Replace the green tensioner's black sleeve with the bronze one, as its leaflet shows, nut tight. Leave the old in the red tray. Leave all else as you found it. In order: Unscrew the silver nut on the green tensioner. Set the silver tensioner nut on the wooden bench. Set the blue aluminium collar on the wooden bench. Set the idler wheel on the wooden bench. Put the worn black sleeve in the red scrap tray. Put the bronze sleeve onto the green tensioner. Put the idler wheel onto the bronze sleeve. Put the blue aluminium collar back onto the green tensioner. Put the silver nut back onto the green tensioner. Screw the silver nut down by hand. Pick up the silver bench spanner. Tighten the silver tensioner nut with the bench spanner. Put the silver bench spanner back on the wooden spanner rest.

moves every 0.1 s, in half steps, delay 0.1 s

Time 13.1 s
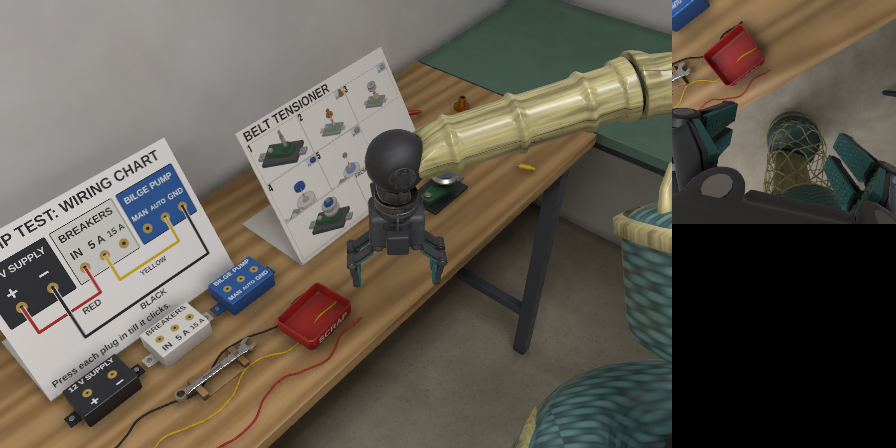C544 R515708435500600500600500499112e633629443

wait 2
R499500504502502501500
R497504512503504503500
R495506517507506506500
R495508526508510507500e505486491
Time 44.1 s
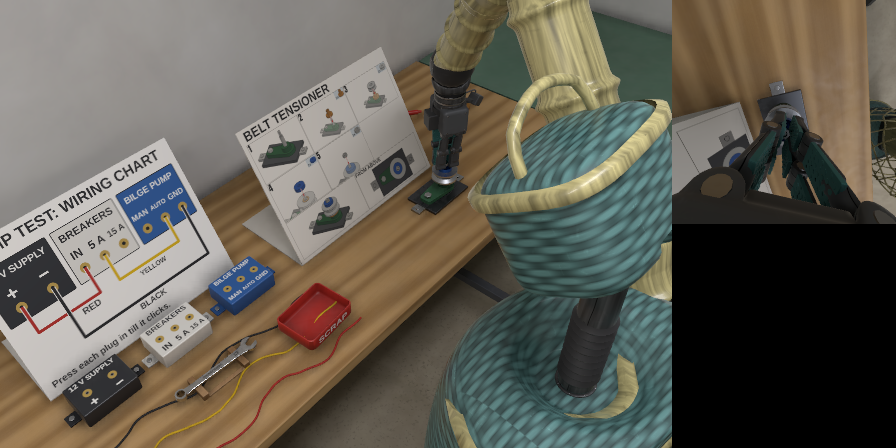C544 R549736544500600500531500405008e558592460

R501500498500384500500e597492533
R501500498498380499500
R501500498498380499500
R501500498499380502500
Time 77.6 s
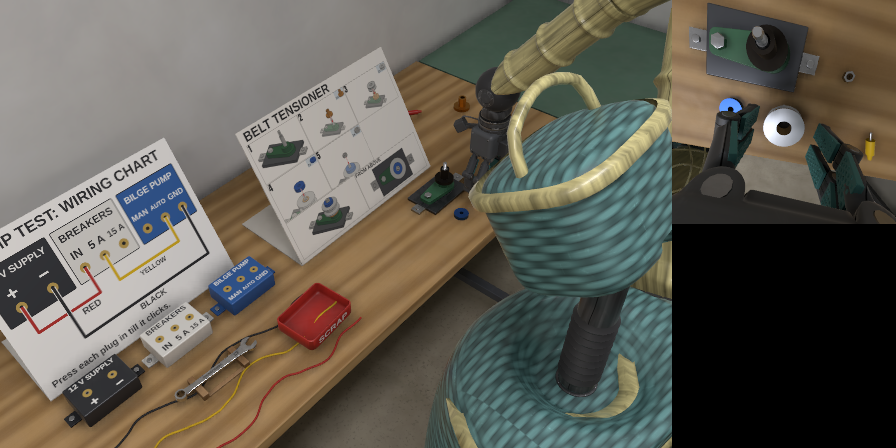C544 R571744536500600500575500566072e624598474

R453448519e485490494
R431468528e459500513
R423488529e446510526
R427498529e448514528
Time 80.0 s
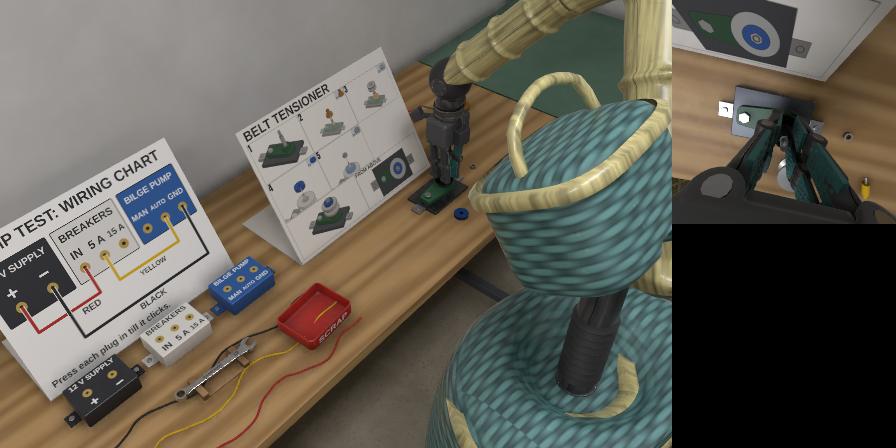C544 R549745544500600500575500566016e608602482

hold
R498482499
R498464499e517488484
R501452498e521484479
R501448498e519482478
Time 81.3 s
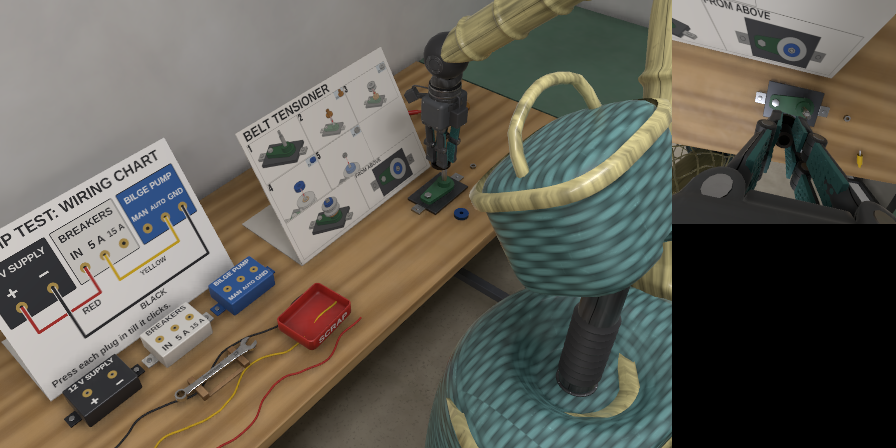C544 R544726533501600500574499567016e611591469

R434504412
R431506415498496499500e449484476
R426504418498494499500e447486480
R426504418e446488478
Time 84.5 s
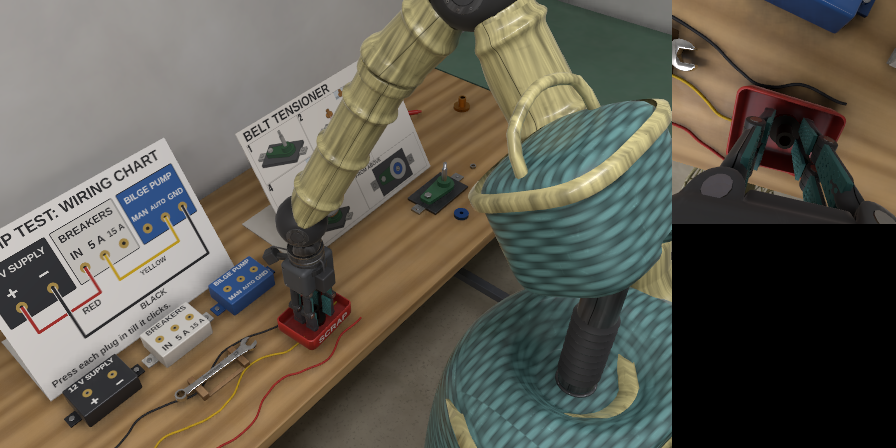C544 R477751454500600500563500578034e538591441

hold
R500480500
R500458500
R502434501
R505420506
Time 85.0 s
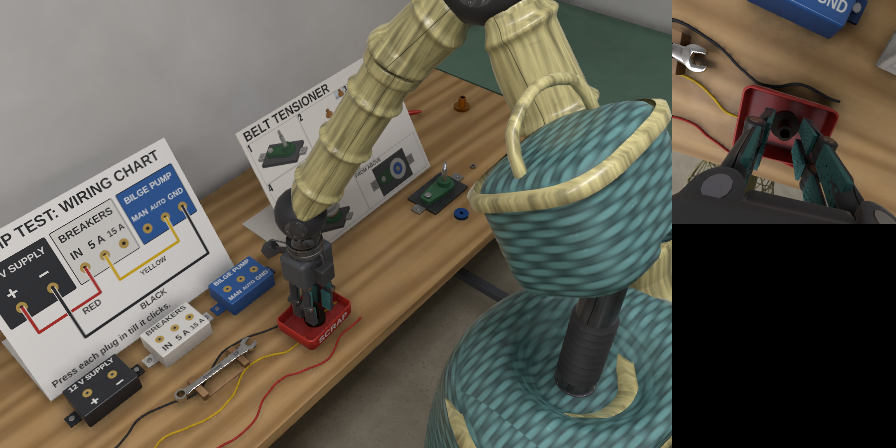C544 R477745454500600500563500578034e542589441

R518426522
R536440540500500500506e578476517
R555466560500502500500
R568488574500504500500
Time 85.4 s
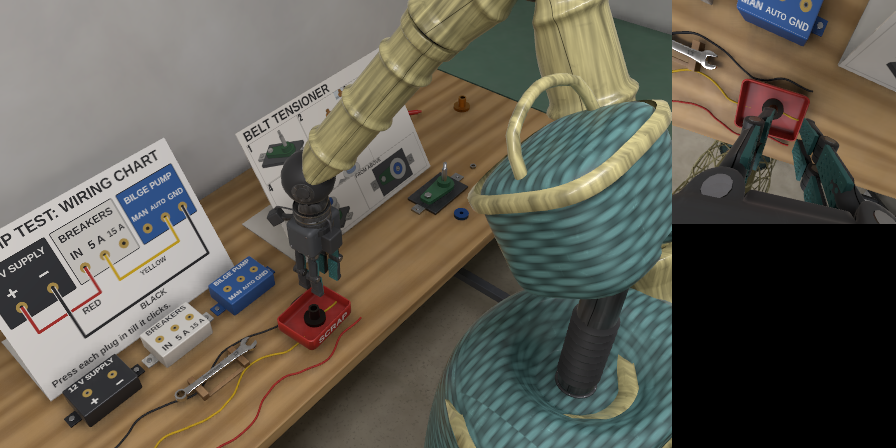C544 R483731460500600500563500578040e557582440

R571500579
R572500582500502500500
R574500582
R576500583501504498500e562506537
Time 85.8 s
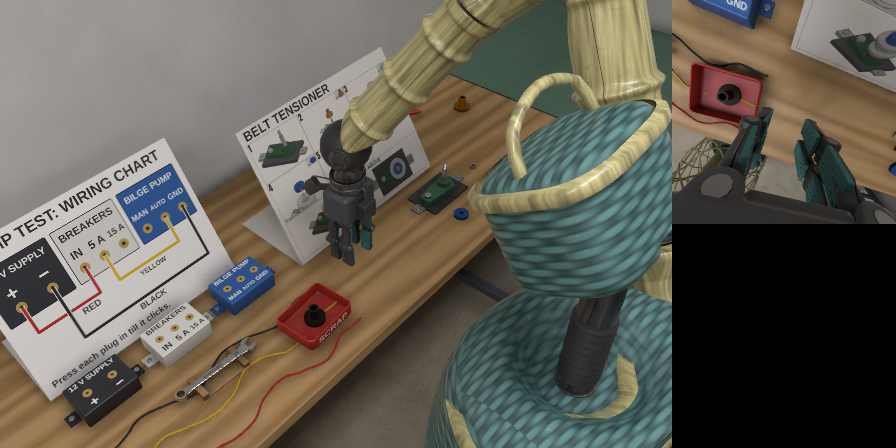C544 R498730477499600500565501576040e571581449

R574500580e561508535
R572500582e561510533
R572500582502502499500e560510530
R574500582502504499500e559512528
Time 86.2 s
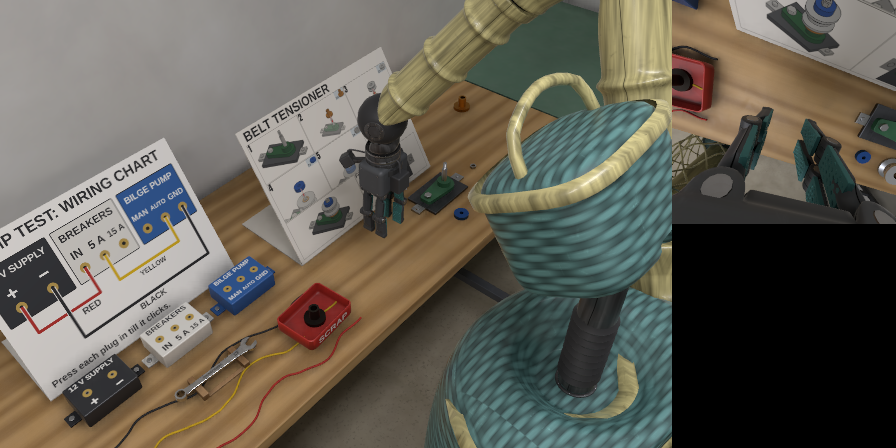C544 R514730495500600499566501575040e585584457

R574500582e559514526
R572500582500502500500e557516525
R571500584500502500500e555516525
R573498584502504499500e555518525
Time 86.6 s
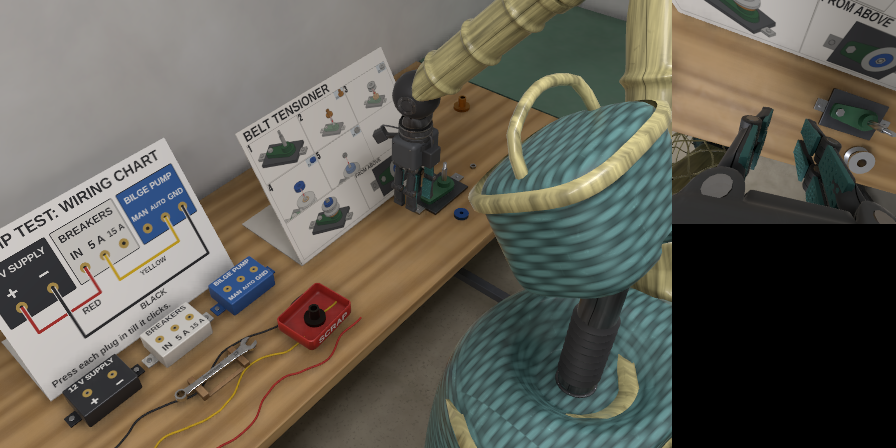C544 R530730512499600499568501574040e599587464

R574498582
R574498582501502498500
R571500584501502498500
R571500585502504499500
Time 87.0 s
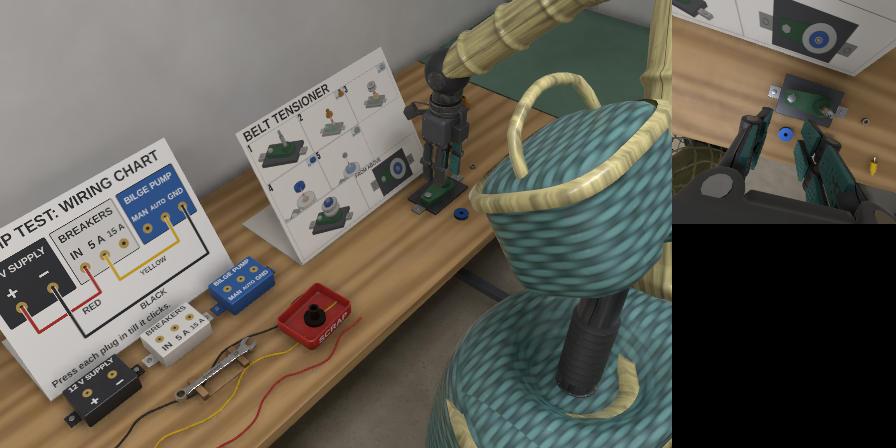C544 R546730530500600499569501572040e612592470

R568500587e545530526
R563498590502504499500e541536531
R553500597
R540500604500502500500
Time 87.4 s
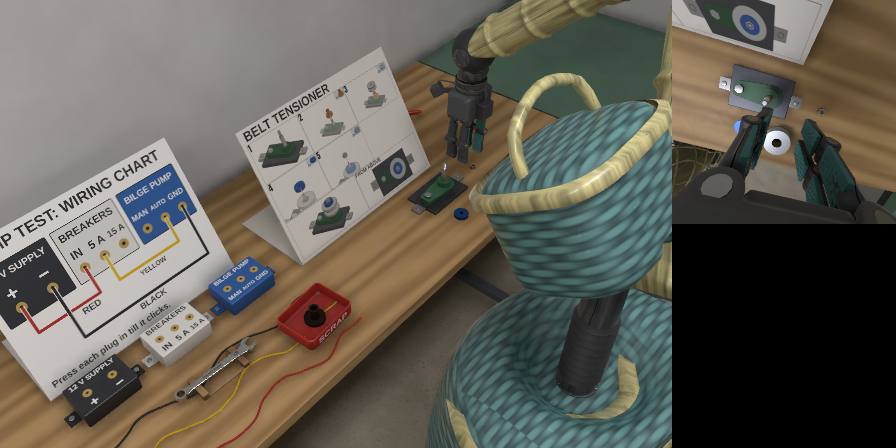C544 R561730549500600500571500570040e623599475

R527500606500502500500
R518500608502502499500
R511502610502502499500
R505502610e480556555
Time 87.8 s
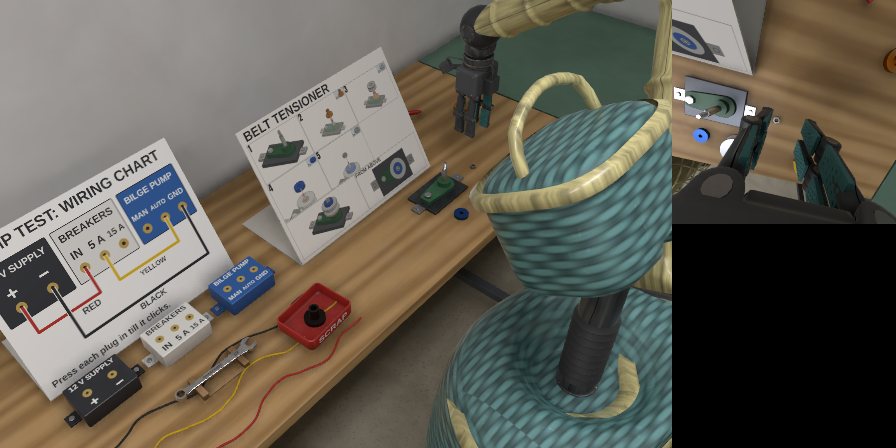C544 R567731572500600499572501569040e624608485

R505502612502502501500
R505502610502504501500
R503502609
R501500609502502499500
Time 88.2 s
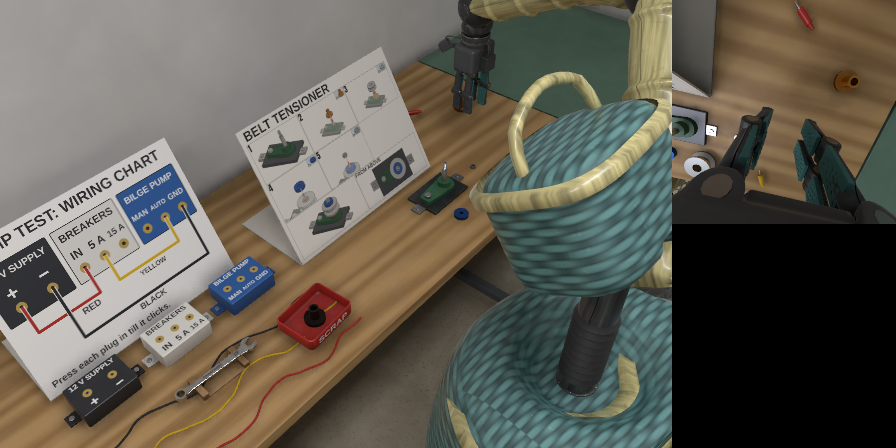C544 R569731596500600499574501568040e618621497

R503500611502504499500
R502506607
R501524590504502501500
R499540566
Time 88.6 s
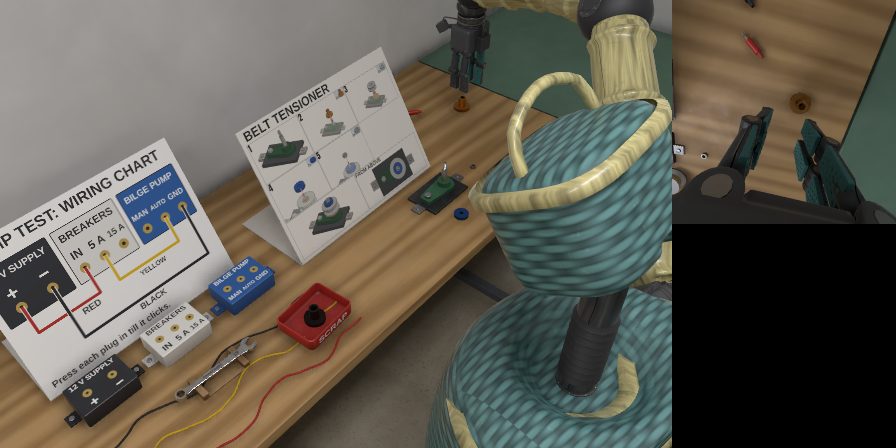C544 R570732619500600499575501566040e608638508

R498544535
R495536511
R494518498
R497504497
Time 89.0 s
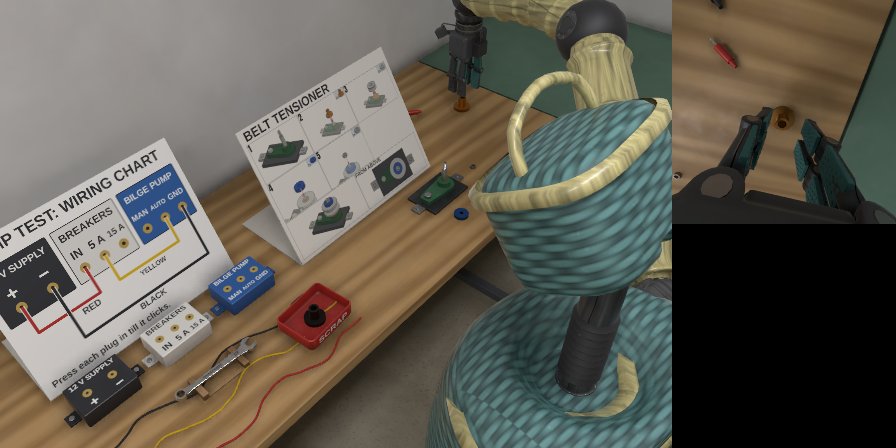C544 R571741626500600500575500566040e602650514

hold
hold
R499512498
R499526496
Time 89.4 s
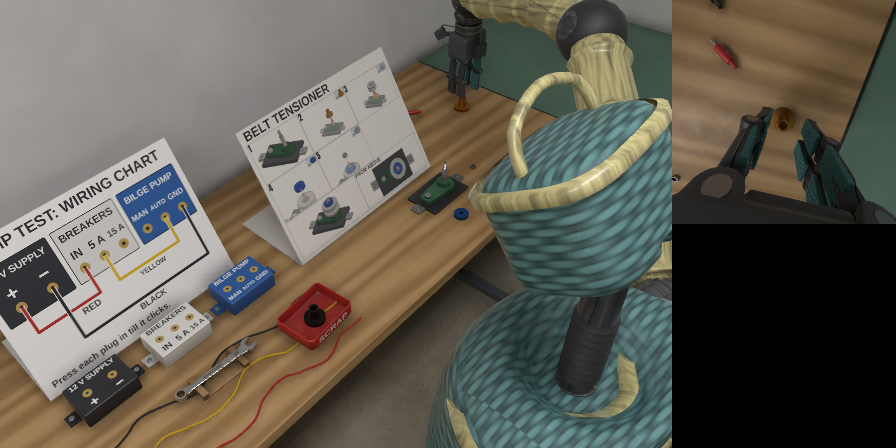C544 R571742625500600500575500566040e602650514

R499536496
R499538498
R499532498
R499520498e507514506
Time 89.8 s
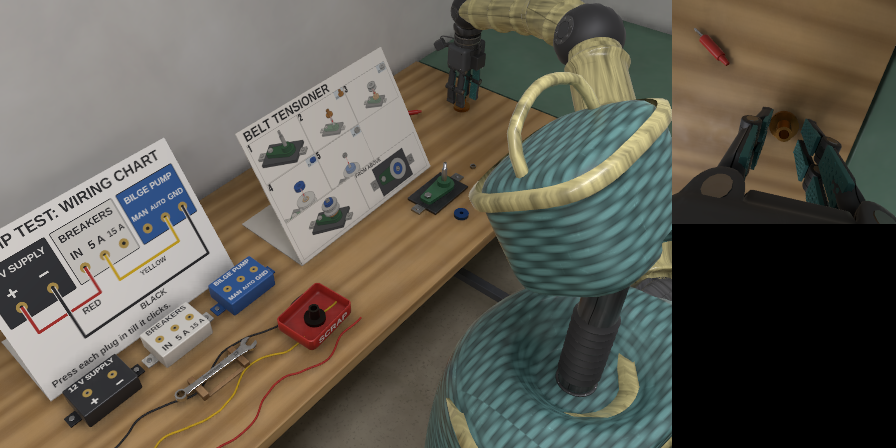C544 R570750625500600500575500566040e602652515

R501508498500500500500
R501502498
hold
R499498498500500500460
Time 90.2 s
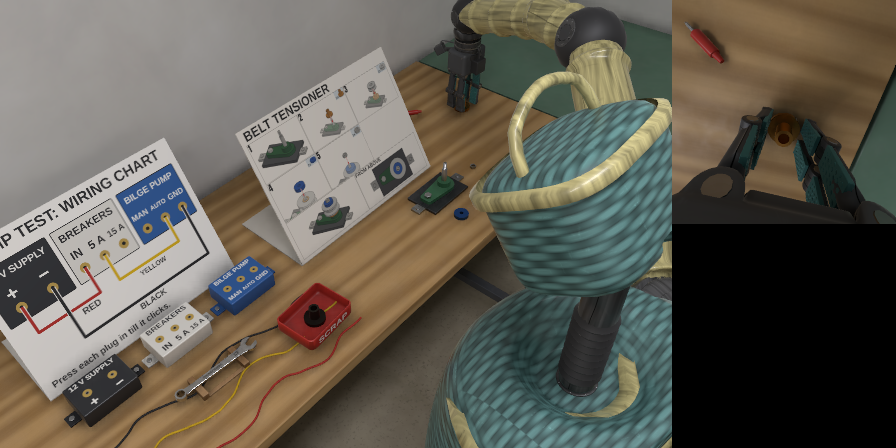C544 R571752625500600500575500566040e603654515

hold
hold
R498498499
hold
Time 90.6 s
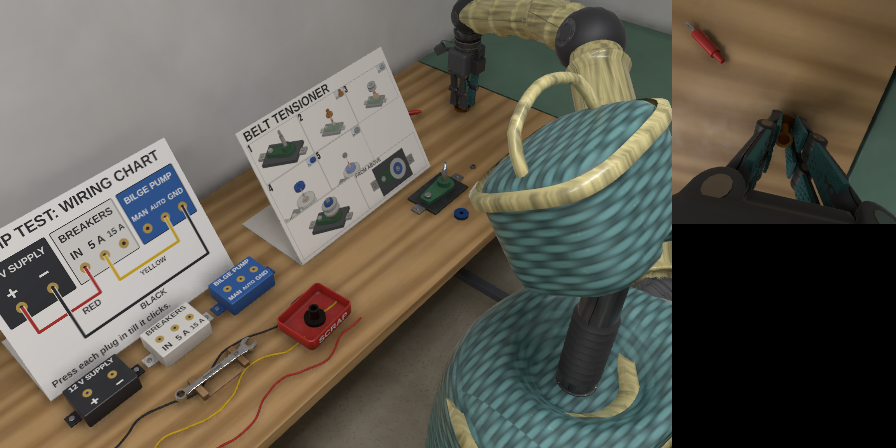C544 R571752625500600500575500566016e603654515

hold
hold
R501480498
R499458498
R499430496
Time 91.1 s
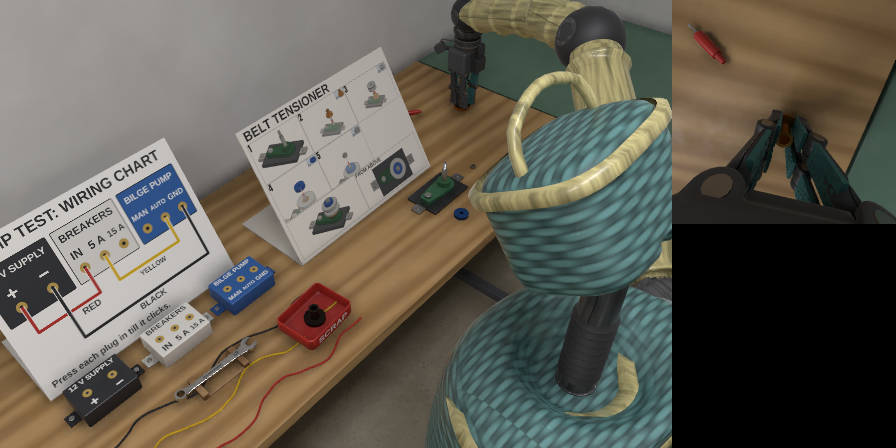C544 R571750625500600500575500566016e603654515

R498414491
R498414472
R494428448
R494450421
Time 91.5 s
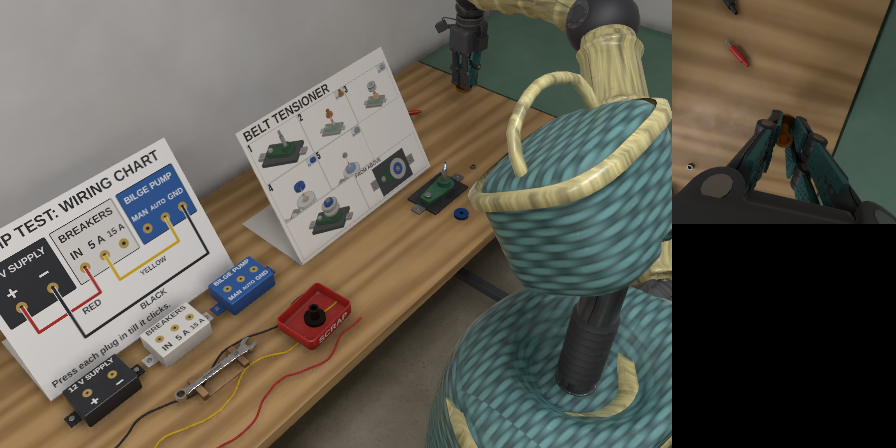C544 R570733621500600500575500566016e605644511

R491474402
R492490391
R493494390e546432449
R494496388e542436448
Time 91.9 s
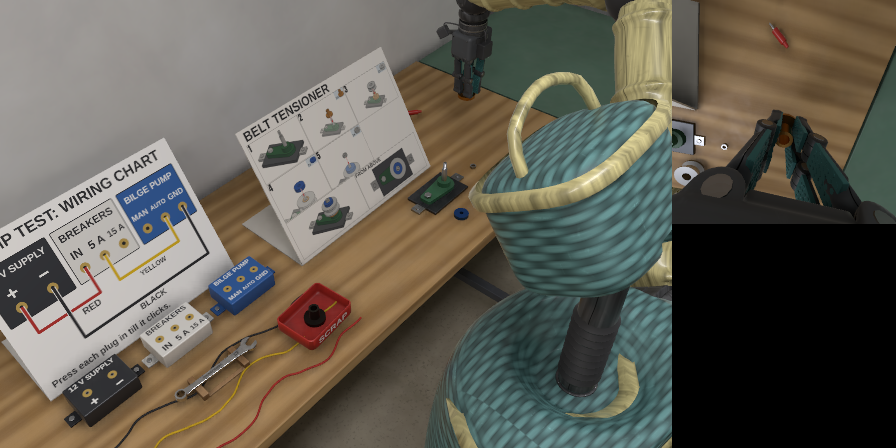C544 R569729600500600501575500566016e614626501

R492496387e534440448
R490496386e526444447
R490496386e522446448
R492496387e518448447
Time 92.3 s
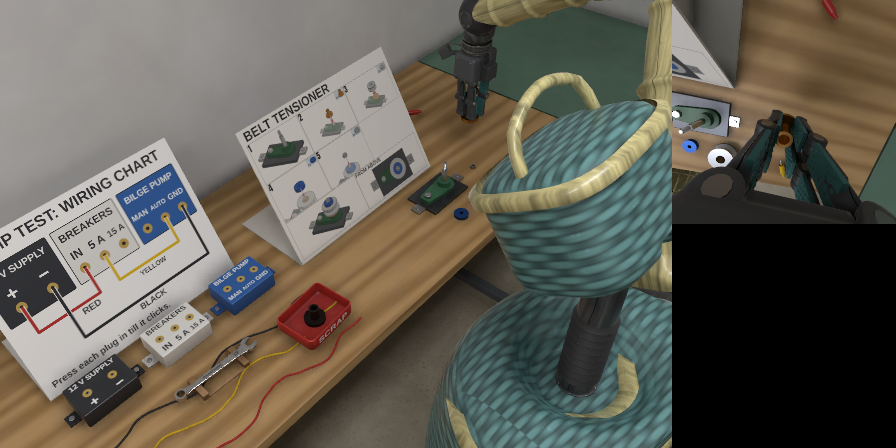C544 R567728577500600501575500566016e622612489

R489496388e513450450
R472498396e497456455
R450496406e477462464
R430498427e458474481
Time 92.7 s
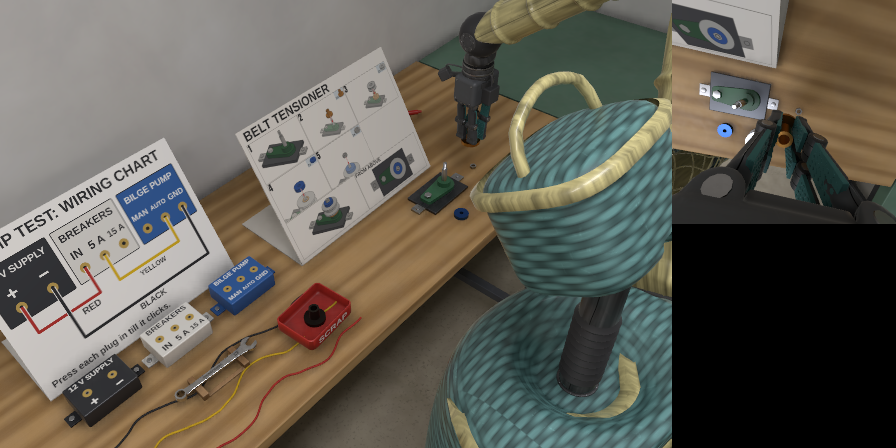C544 R563728554500600501575500566016e624601478

R421500450e447484495
R441510474e457496506
R468520488e474506511
R489514495e491506508
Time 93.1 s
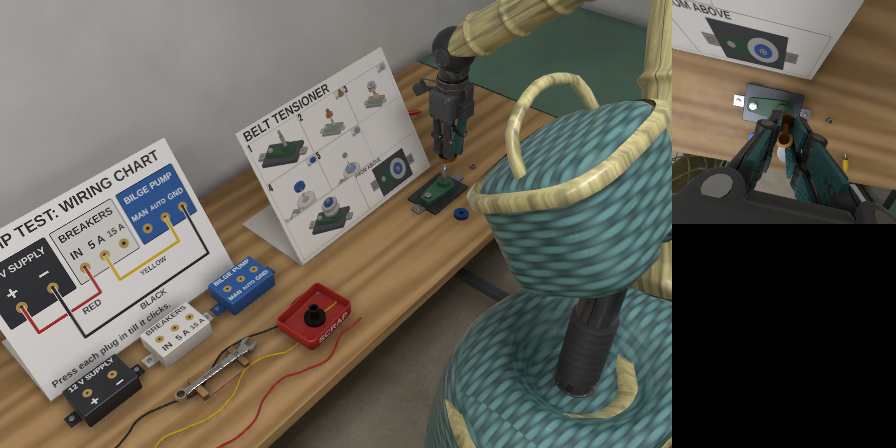C544 R549729545500600500575500566016e614597475

Re499504504
hold
hold
R500500500
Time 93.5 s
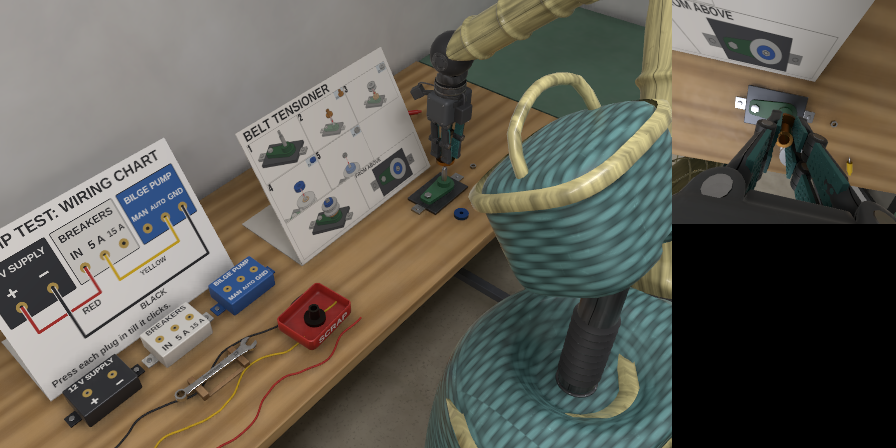C544 R549730544500600500575500566016e614597476

R500504500
R501508498
R501510498501500498500
R500508500
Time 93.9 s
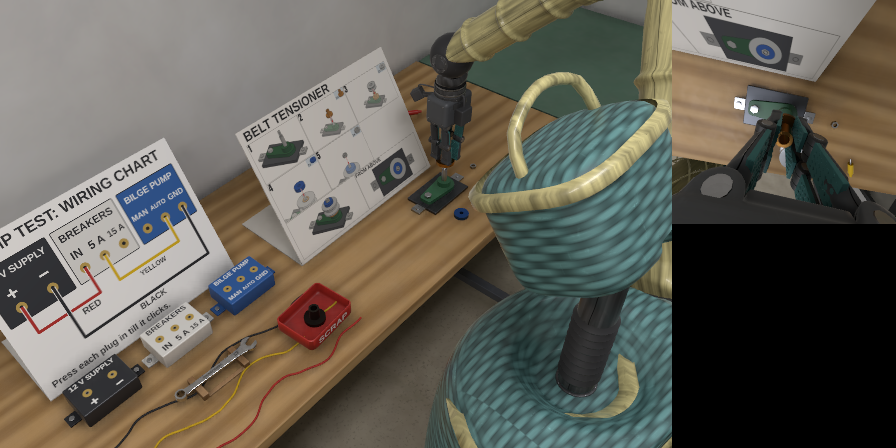C544 R549732544500600500575500566016e613598476

R498508499
R498508499
R501508498
R501508498
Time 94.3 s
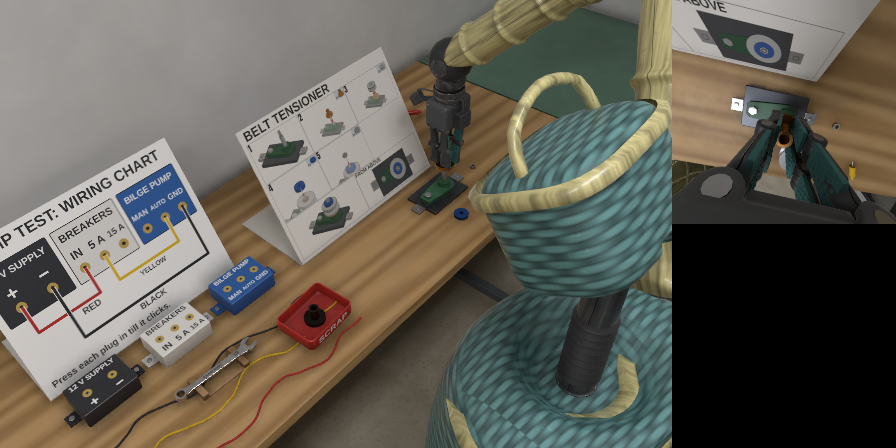C544 R549734544500600500575500566016e611598477

R501510498
R500510500
R498510499
R498508499
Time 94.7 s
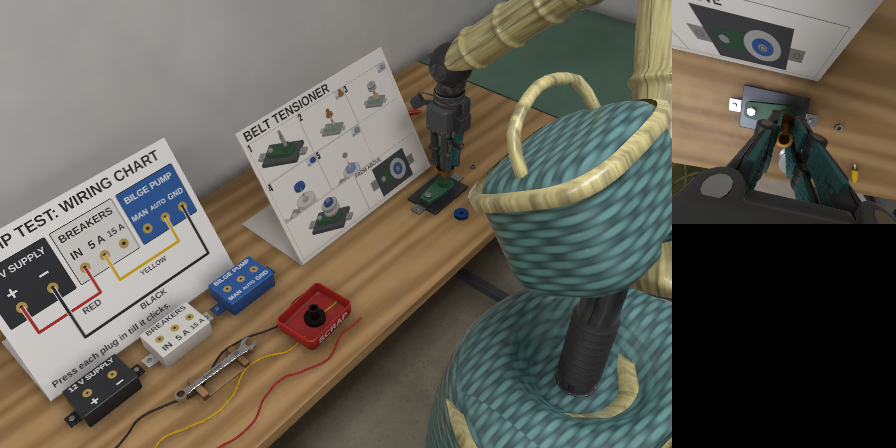C544 R549736544500600500575500566016e611599478

R500508500
R501508498
R501508498
R498508499
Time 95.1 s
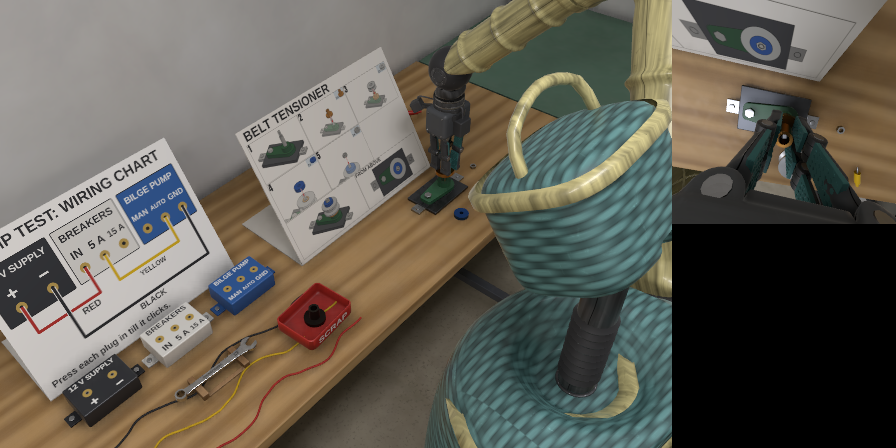C544 R549739544500600500575500566016e610600479

R498510499
R498510499
R501508498
R501508498
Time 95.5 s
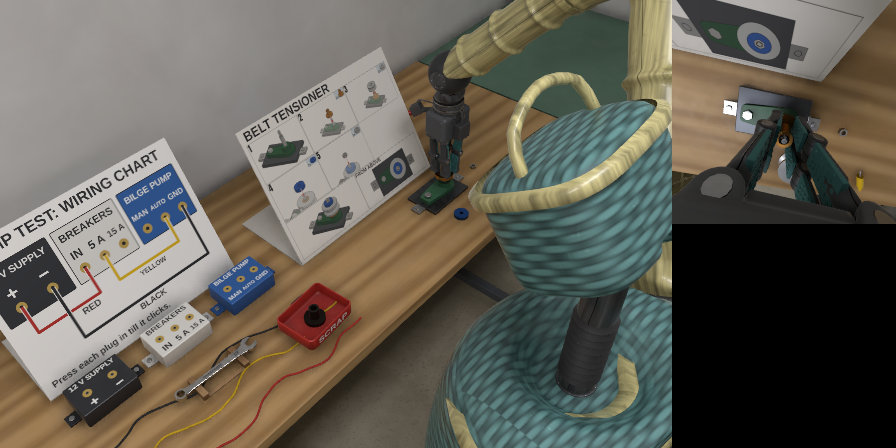C544 R549741544501600500575500566016e609601480

R499508498
R498510499
R498508499e504508507
R499508498500500500520
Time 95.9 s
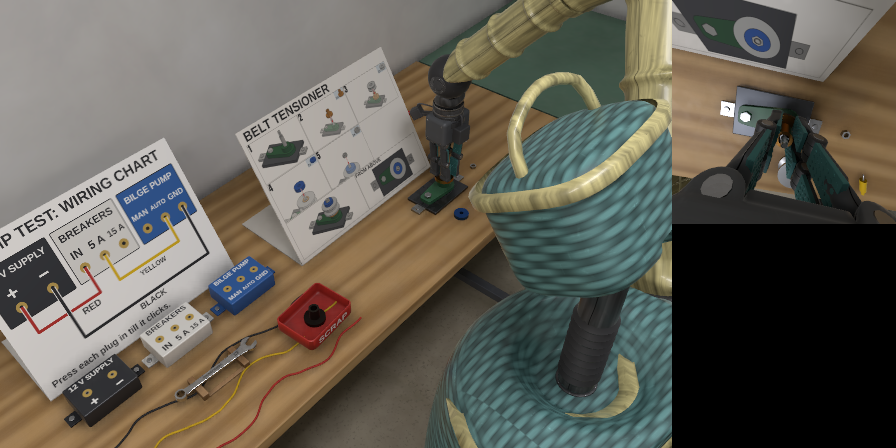C544 R549743544501600500575500566016e608601481

hold
hold
R500498500
hold
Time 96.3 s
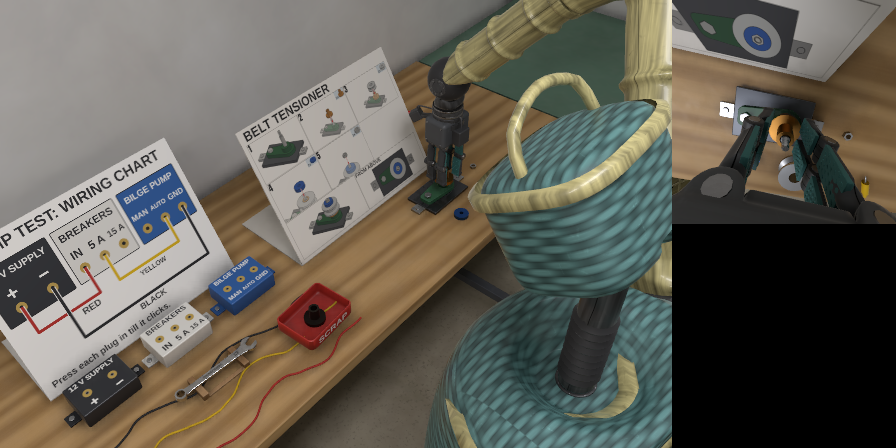C544 R549744544501600500575500566036e608602482

hold
hold
R498484499
R501464498
R501440498
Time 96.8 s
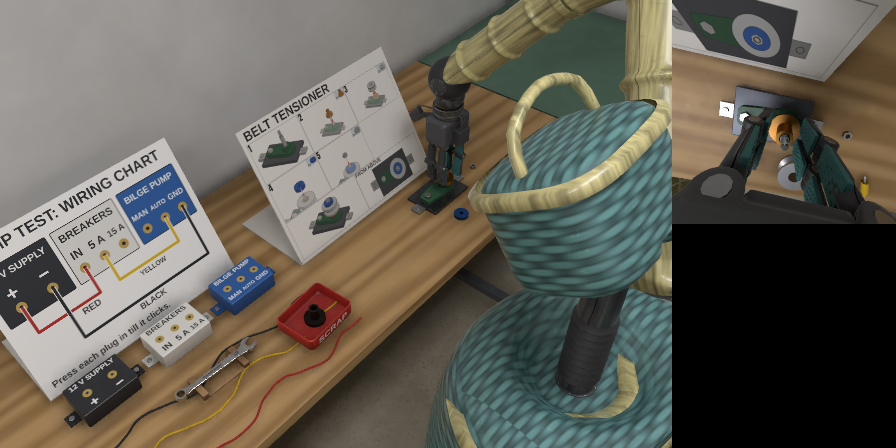C544 R549743544500600500575500566036e609602482

R508432494500500500540
R538450484
R571480473e564484467
R585504467
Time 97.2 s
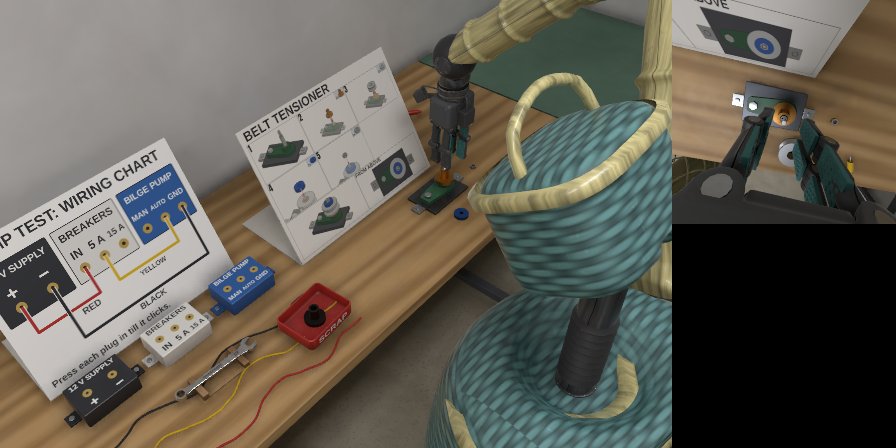C544 R552731543500600500575499566036e615596475

R583518466
R560540474
R534556485
R514554494
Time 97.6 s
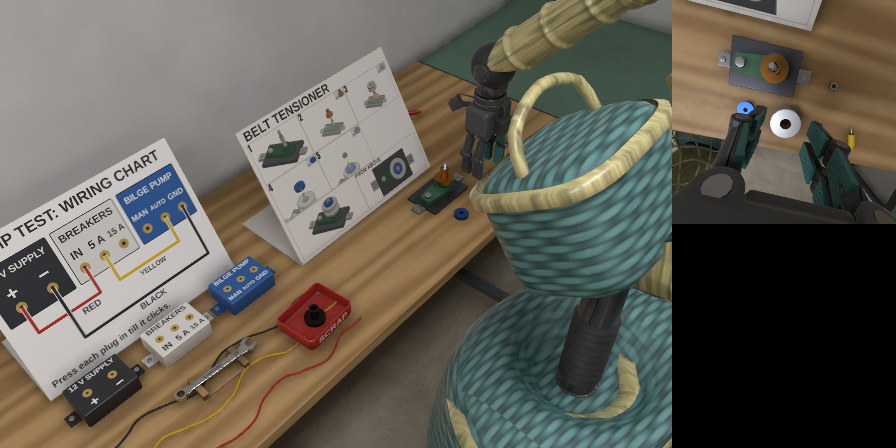C544 R569735536500600500575500566067e627595470

R504536499500502500500e494514519
R501516498
R499502498500500500500
hold
